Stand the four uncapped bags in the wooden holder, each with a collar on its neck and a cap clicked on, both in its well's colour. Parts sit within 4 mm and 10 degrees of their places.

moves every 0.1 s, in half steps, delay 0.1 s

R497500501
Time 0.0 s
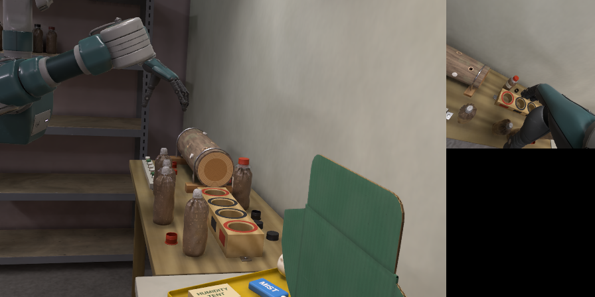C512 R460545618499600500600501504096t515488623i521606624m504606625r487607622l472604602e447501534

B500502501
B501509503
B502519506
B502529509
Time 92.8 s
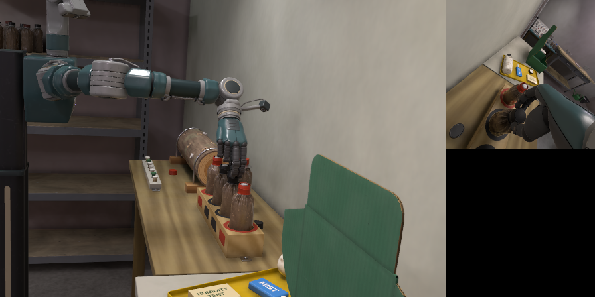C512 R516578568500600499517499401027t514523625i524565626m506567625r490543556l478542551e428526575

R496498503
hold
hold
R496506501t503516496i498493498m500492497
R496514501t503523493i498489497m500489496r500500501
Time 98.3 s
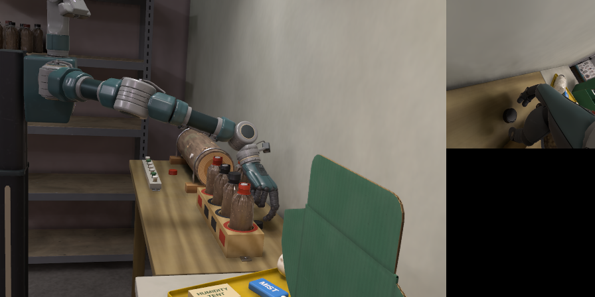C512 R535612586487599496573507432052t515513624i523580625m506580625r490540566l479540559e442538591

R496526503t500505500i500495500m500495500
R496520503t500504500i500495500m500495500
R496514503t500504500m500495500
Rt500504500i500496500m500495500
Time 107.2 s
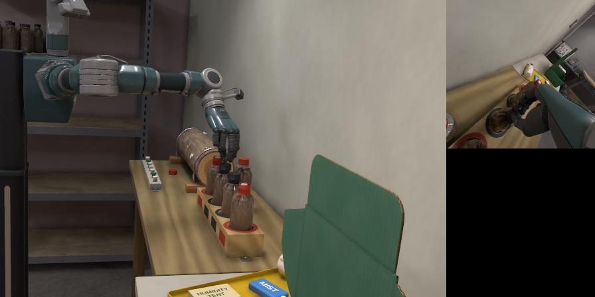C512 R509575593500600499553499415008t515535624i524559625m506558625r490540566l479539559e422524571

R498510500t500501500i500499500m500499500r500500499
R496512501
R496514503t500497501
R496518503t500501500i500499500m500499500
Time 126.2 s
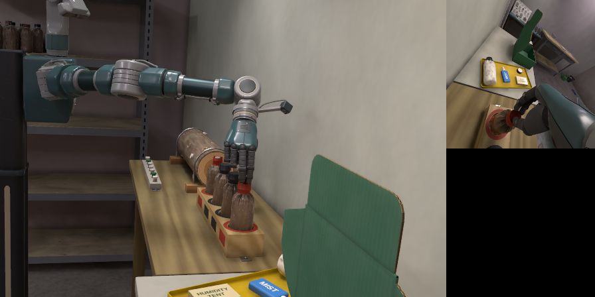C512 R522575545501600499490499400013t514531625i524561626m507559625r490540566l479539560e439526588

R489462534500506500500t501493499m500510500
R483464557500514500500t500502499
R478476578498522498500t500507500
R475488585498530498500t500505500
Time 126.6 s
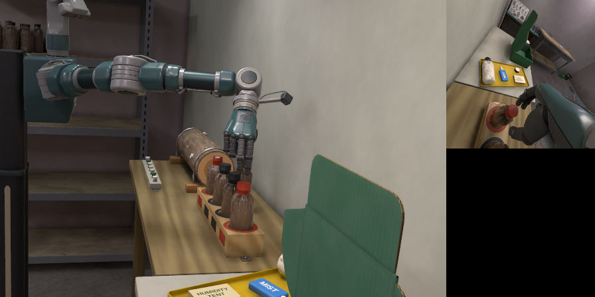C512 R520569552501600499485499401042t515516625i524572626m506573625r490540566l479539560e438522587

R472496577497534496500
R469500570499536494500
R466500564499536494500
R466498562499536492500
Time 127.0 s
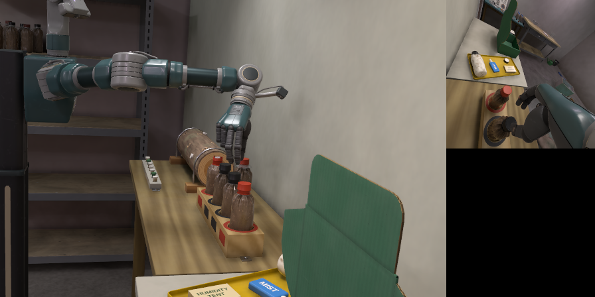C512 R516568567504600496463498407037t515521625i524573626m507573625r490540566l479539560e438520587

R466500562500536490500
R464500563500536488500e496490499
R464502563500536488500e494480501
R464500563502536486500e494480499
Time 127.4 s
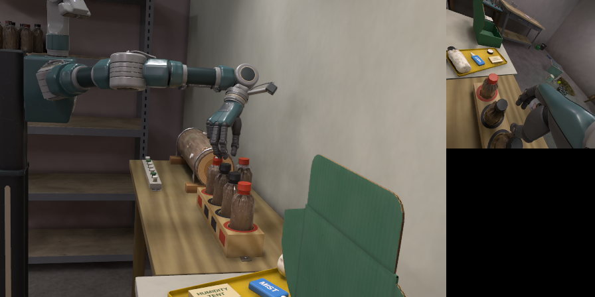C512 R509568580510599493441500420037t515521625i524573626m507573625r490540566l479539560e437519586

R463500561504536485500e493486497
R463500561506536485500e493490495
R466500562506534485500e493490497
R469500562508534485500e493490497
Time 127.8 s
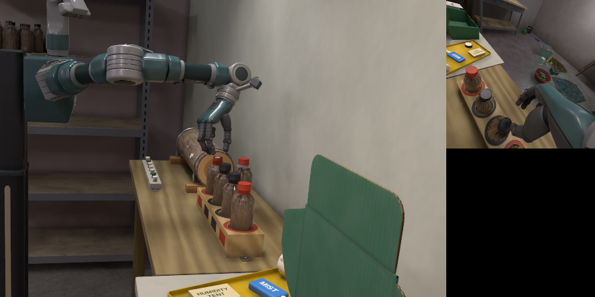C512 R502568592519598490423509437037t515521625i524573626m507573625r490540566l479539560e435516585

R472500563510534484500
R474500563512534486500
R476500565512534488500
R480500564515534490500
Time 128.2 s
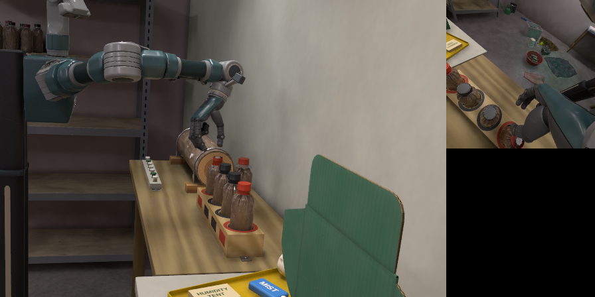C512 R497568605527596490412521458037t515521625i524573626m507573625r490540566l479539560e434514584

R482500566517532491500
R488498565517532493500
R492498566517532495500
R497498567520532497500
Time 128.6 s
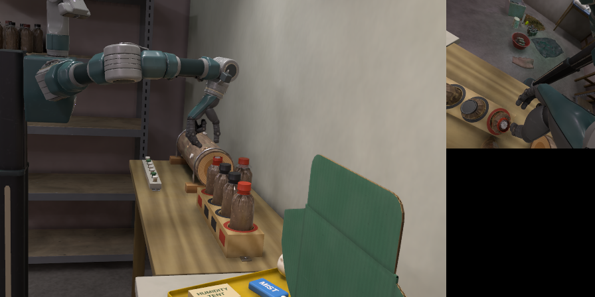C512 R494568618532595493406530483037t515521625i524573626m507573625r490540566l479539560e434515585

R498500565520532499500e510498513
R502500564518532501500
R506498564519532505500
R511498565517532507500
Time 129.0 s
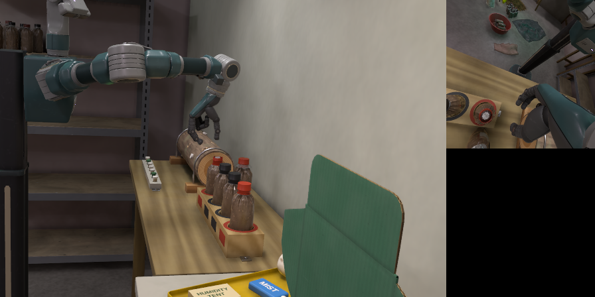C512 R494569632532595498406532510037t515521625i524573626m507573625r490540566l479539560e437515588

R515498565518532509500
R515498565516532510500
R516500562514532512500
R518498562512532514500
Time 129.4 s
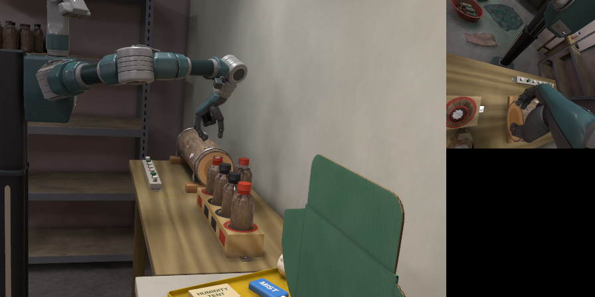C512 R497569646525597503409522535037t515521625i524573626m507573625r490540566l479539560e441516594

R520498562512534514500
R520500564510534515500
R520498562508534515500
R520498562507534515500
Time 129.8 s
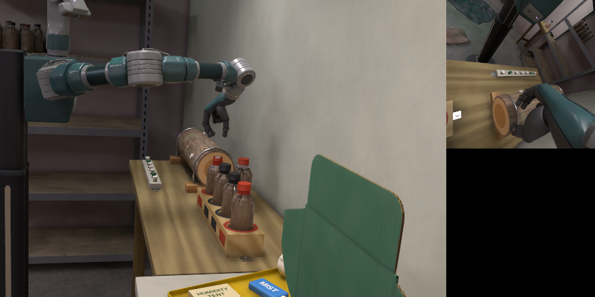C512 R501569659516599506419509558037t515521625i524573626m507573625r490540566l479539560e447518602

R520498562505534515500
R520500564503534516500
R520500564502534514500
R518500564500536512500
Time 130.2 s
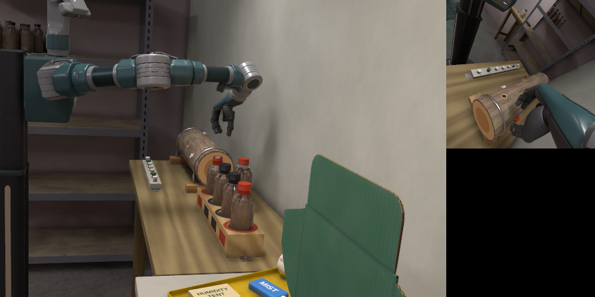C512 R506569672505600507435498576037t515521625i524573626m507573625r490540566l479539560e451520612

R516498564500536512500
R515498566500534510500
R515502568499534508500
R514506573499534506500
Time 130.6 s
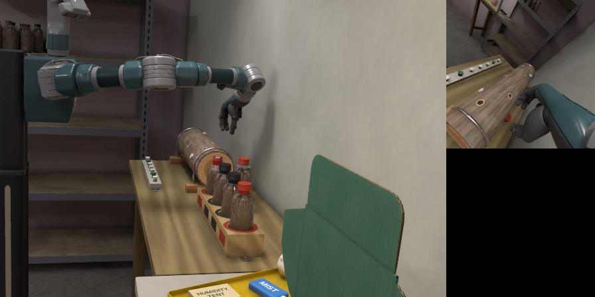C512 R510569685498600506457493590037t515521625i524573626m507573625r490540566l479539560e454522621

R511510581498532502500
R507520578498526500500
R502532562500518500500
R498542539502510500500
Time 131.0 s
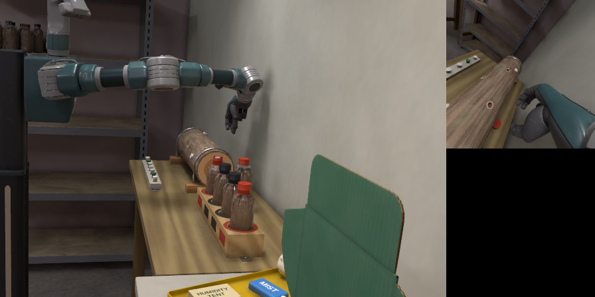C512 R513571701495600506478493597037t515521625i524573626m507573625r490540566l479539560e455522630

R497544517
R496536503
R496524501
R496514501
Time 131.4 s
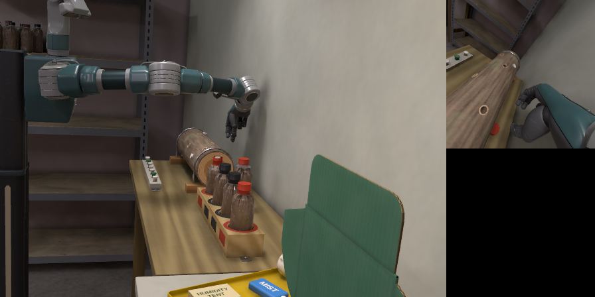C512 R513580706495600507483493598037t515521625i524573626m507573625r490540566l479539560e456527632

hold
hold
hold
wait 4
R500522500498500500500
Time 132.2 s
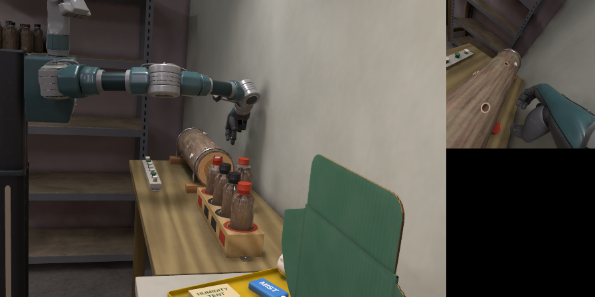C512 R513582706496600507483492598037t515521625i524573626m507573625r490540566l479539560e456528632

R504544501
R502558502498500502500
R500554502
R496556501
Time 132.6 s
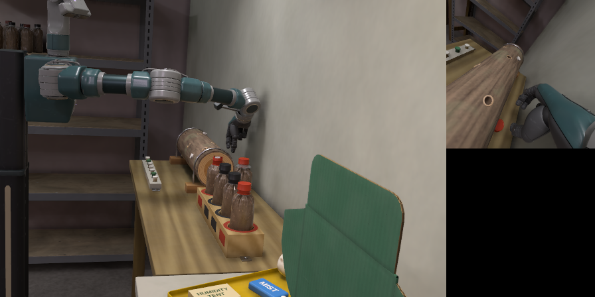C512 R514591706494600506483493598037t515521625i524573626m507573625r490540566l479539560e457532634

R496558501
R496562501
R496562501
R496558501
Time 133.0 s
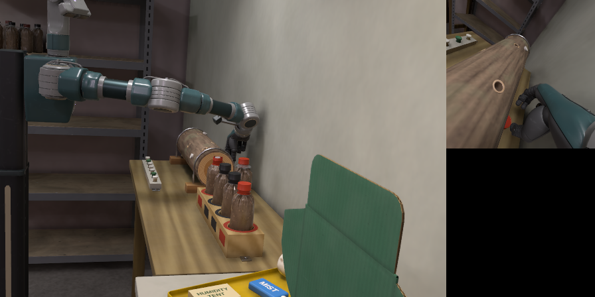C512 R514604706494600506483493598037t515521625i524573626m507573625r490540566l479539560e457539636

R496552503
R496542503
R496534501
R496528501
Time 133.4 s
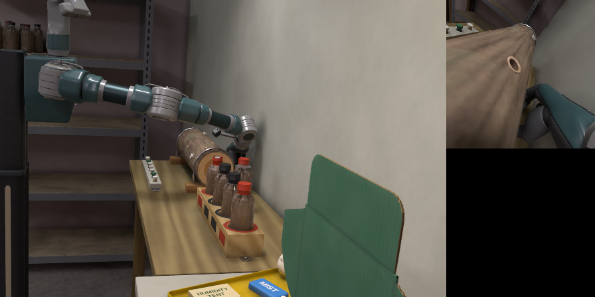C512 R514614706494600506483493598037t515521625i524573626m507573625r490540566l479539560e456546640

R496526501
R496514501
hold
hold
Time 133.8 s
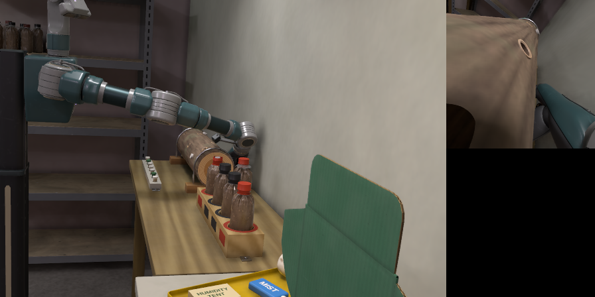C512 R514619706494600506483493598037t515521625i524573626m507573625r490540566l479539560e455550642

hold
R496500501t500505500i500493500m500495500
R496502501
R494504501t500505500i499493500m500495500
Rt500501500i499498500m500495500
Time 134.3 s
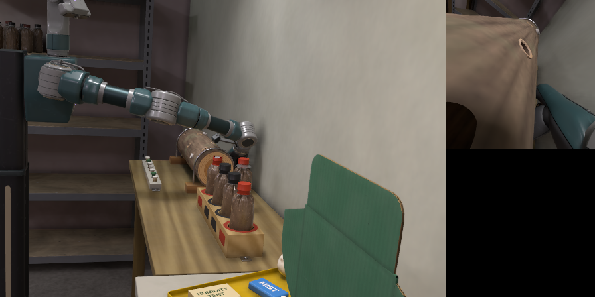C512 R514619706495600506483493598030t515523625i524568626m507569626r490540566l479539560e455550642

R494506501t500502499i499497499m500499499
Rt501509498i499494498m500497498r500500499l500500499
Rt501516497i499492498m499495498r500500497l500500497
Rt502520495i499490497m499492497l501500497
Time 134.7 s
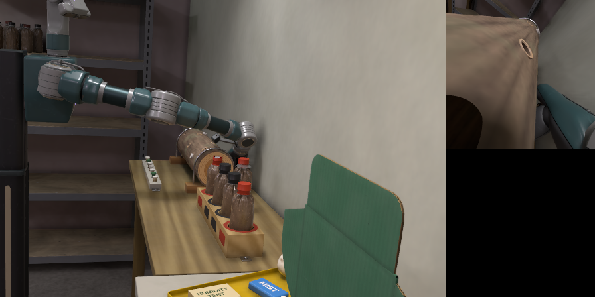C512 R514619706495600506483493598029t515523624i524566626m507567625r490540566l478539559e455550642

Rr500500497
Rm500493498r500500497l501501498
R494502503r500500497l501501498
R494494503r500500497l500500498
R494480503r500500497l500500498
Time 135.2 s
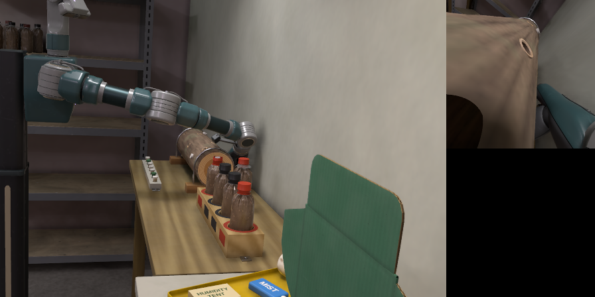C512 R514619706495600506483493598027t515524624i524566625m506567625r490540561l479540555e455550642

R494454501
R493434497502500500500t501518496r500501498l500501498
R494414491504500499500
R493402483506500501500
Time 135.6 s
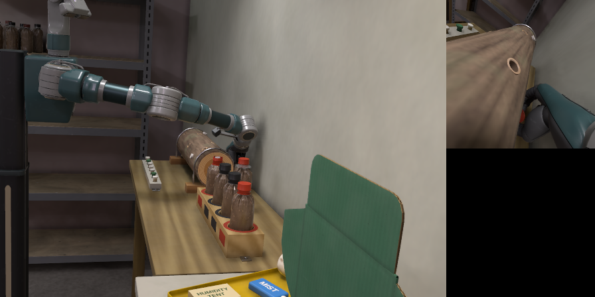C512 R514611706495600506483493598027t515524624i524566625m506567625r491540558l479540553e456545638

R492394473506500501500r499501499l500501499
R490398463507500503500e495446454
R490404451509500503500
R488412439508500501500r500501499
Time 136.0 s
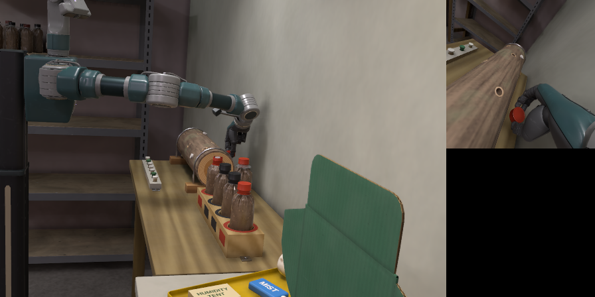C512 R513590700494599511483489598027t514524624i524566625m506567625r490541557l478541552e456533627

R486426425506500501500
R484436413506500501500
R483452406507500503500
R484464401507500503500
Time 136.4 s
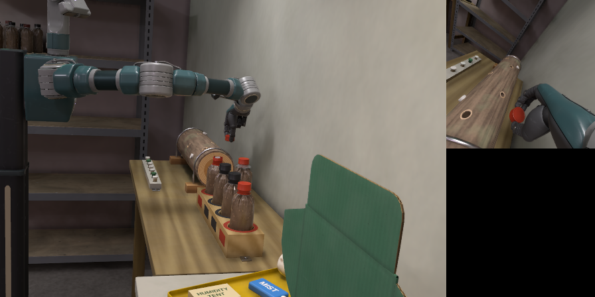C512 R511574685494599516483483597027t514524624i524566625m506567625r490542556l478542551e452526611

R483478397506500501500
R483486395506500501500
R481492394507498503500
R481494394507498503500
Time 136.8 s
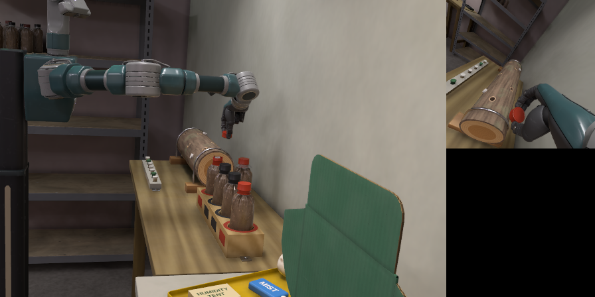C512 R508569663493598521483478596027t514524624i524566625m506567625r490542556l478542551e445526596

R483496393506500501500
R483496395506500501500
R481496396506500501500
R482498400506500501500
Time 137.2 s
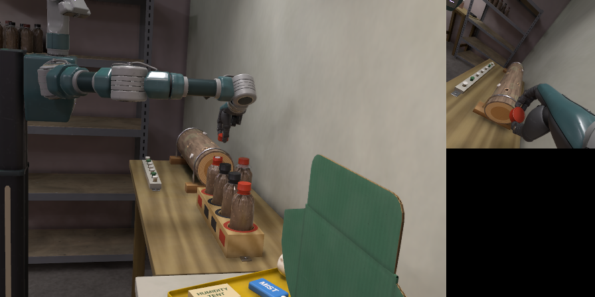C512 R505568641492596526483473595027t514524624i524566625m506567625r490542556l478542551e438528585

R484500411504500501500
R488504425
R491506443500500502500
R491506459
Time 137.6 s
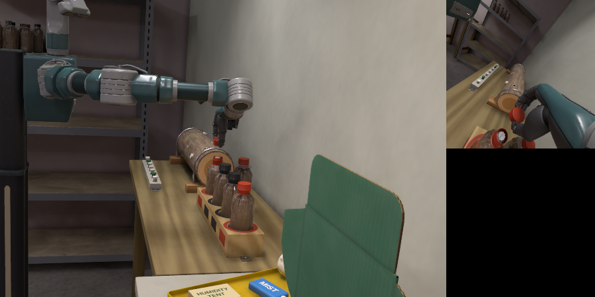C512 R503568621491595530484469594027t514524624i524566625m506567625r490542556l478542551e433530580

R493508479
R495508493
R496506499
R496504503
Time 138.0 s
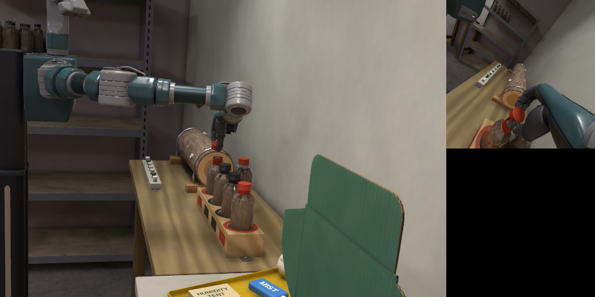C512 R502570615491595530484469594027t514524624i524566625m506567625r490542556l478542551e433531579

Rt503518495r500501499
hold
hold
hold
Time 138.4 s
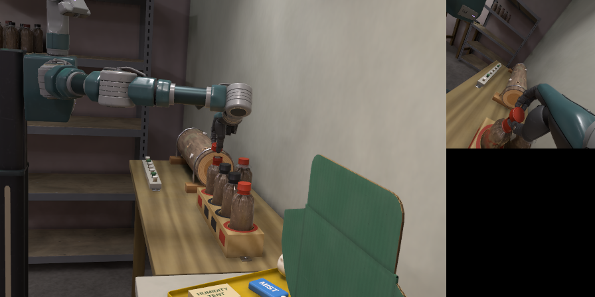C512 R502571615490595530484469594027t515524624i524566625m506567625r490543556l478542551e433531579

hold
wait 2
R500508500
R504520497500498498500
R504524499
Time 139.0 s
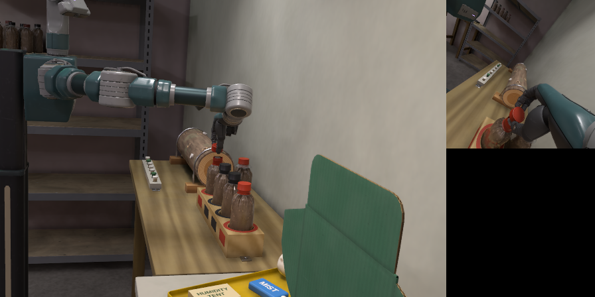C512 R503572615490595530484469594027t515524624i524566625m506567625r490543556l478542551e433531579

R500520500
R496514503e505502507
R495506505e505498505
R495500509
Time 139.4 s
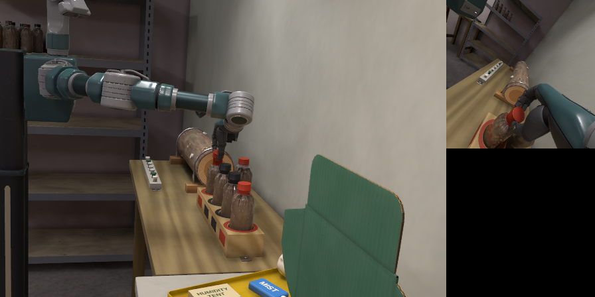C512 R503576615491595530483469594027t515524624i524566625m506567625r490543556l478542551e434533581

R494500511
R493502509494500499500
R495502507485500496500
R495502509477500496500
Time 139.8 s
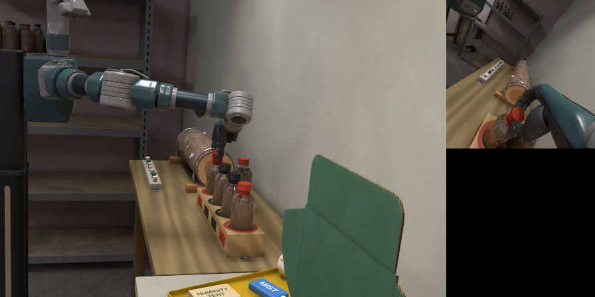C512 R503577616491596527483472594027t515524624i524566625m506567625r490543556l478542551e434532580

R495504509473500494500
R495504507475500496500t501518495
R496504503481500497500
R496504503489500498500
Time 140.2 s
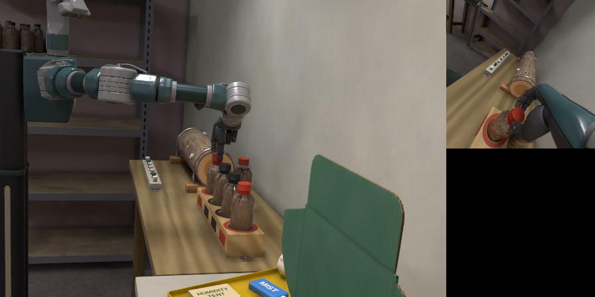C512 R503578616494599510482489598027t515524624i524566625m506567625r490543556l478542551e432529579

hold
R496498501
hold
R496500503t502522494i498488497m500491496
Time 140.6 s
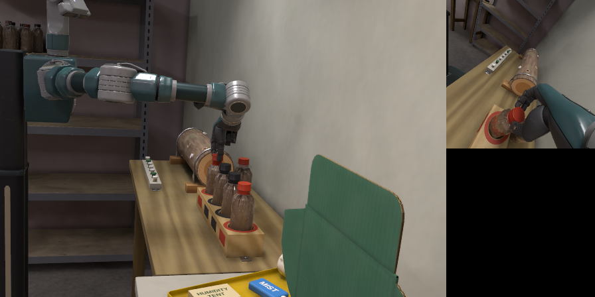C512 R503578616495600507482493598027t515524624i524566625m506567625r490543556l478542551e432528579

R496508503t503532489i497483495m500486494
R496516503t503534487i497482494m499485493
R496520503i497482494m499484494
R496526503498500500500t504534487
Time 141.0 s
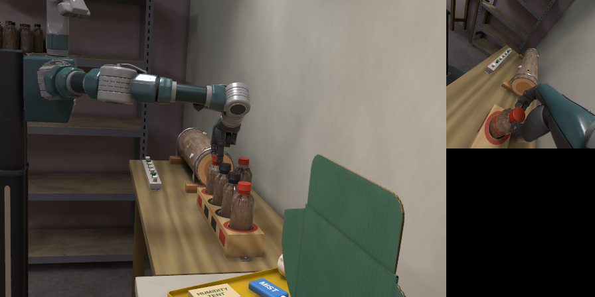C512 R503580616495600507482492598026t514525624i524565626m506566625r490543556l478542551e432529579

R498530500
R498534500
hold
hold
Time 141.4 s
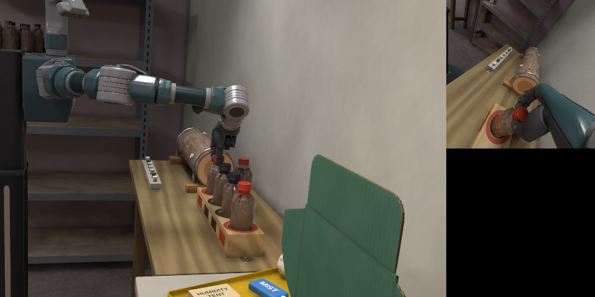C512 R503583616495600506482493598018t516530623i522559624m506566625r490543556l478542551e433530579

hold
hold
R496508503t502526489m500484493
hold
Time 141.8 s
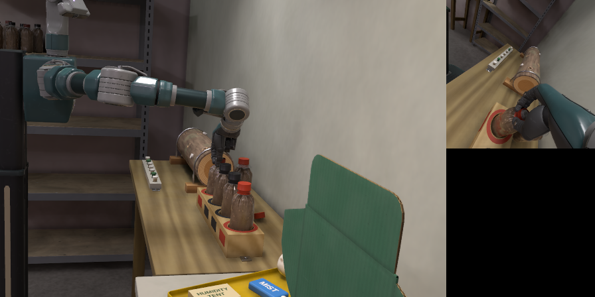C512 R503584616495600506482493598014t517532623i522557623m506566625r490543556l478542551e433530579

Rt500516495i500494498m500490496
R498502502t500502500i500502501m499498500
R498500502t500498500i500504501m499501500
R498498502t500497500i500505501m500501500
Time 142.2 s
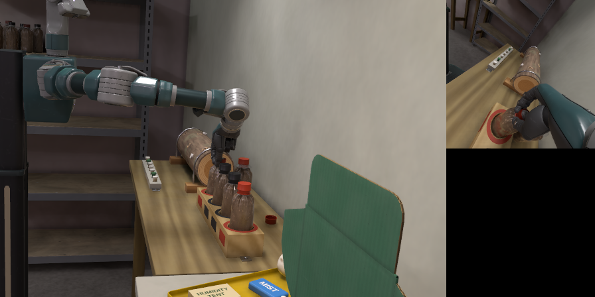C512 R503584616495600506482493598014t517532623i522555623m506567625r490543556l478542551e433530579

R496490503498500498500t499497500i500505501m500502500
R494472503491500493500t499497500i500504501m500502500
R494456503488502490500t499492501i500511501m500507500r500499502l500499502
R496452503t499492501i501511501m500505500r500499504l501497503
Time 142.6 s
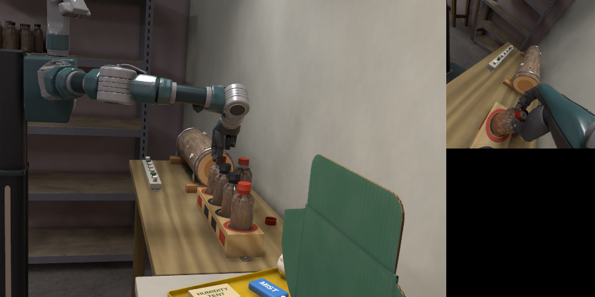C512 R503580616498600502482497598022t517528623i522561624m506570625r490543556l478542551e432529579

R496460501498500498500t499493501i501510501r500497505l500498505
R498478502r500499506l500499503
Rl500500502
Ri501501500r500500504l501500502
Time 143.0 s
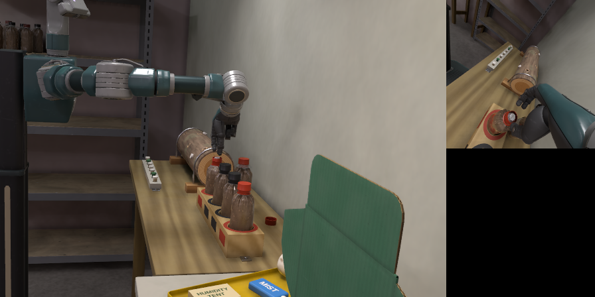C512 R503574616499600500482500598037t516521624i523572625m506574625r490540562l478539556e431526578

R496498501
Rt499500500r500500502l500500502
Rl500500502
hold
R498500500
hold
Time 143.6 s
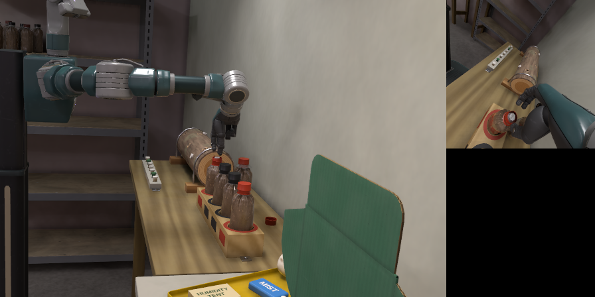C512 R503574616499600500482500598038t515520624i524573625m506574625r490540566l479539559e431526578

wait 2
Rt500504500i500496500m501496500
R494500503t500509500i500490500m501490500
Rt500510500i500488500m500488500
R496502503t500510500i500488500m500488500
